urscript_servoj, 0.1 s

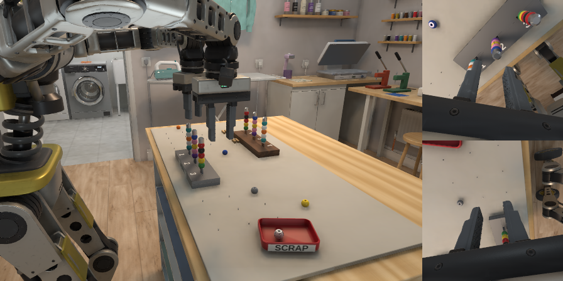R joints 118 55 -119 109 -77 80 138, 422 -256 1017, 0 0 -100, -100 -1 0, 30. L joints 94 12 -92 91 -86 89 -159, 421 -11 1003, -1 0 -100, -84 -54 0, 30. Torso joints 440. Base. Camera 228 -818 1213, 28 90 -33, 96 -29 0
servoj([2.0517, 0.9612, -2.0709, 1.8965, -1.3447, 1.3949, 2.4110]) # right
rq_move(186) # right
servoj([1.6439, 0.2153, -1.6008, 1.5831, -1.4943, 1.5613, -2.7803]) # left
rq_move(185) # left
set_torso([0.440])
set_base([0.000, 0.000, 0.0000])

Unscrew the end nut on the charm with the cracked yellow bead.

servoj([2.0543, 0.9701, -2.0724, 1.8935, -1.3456, 1.4007, 2.4011]) # right
servoj([1.6248, 0.1889, -1.6166, 1.5637, -1.5127, 1.5416, -2.8438]) # left
set_torso([0.439])
set_base([0.000, 0.000, -0.0002])
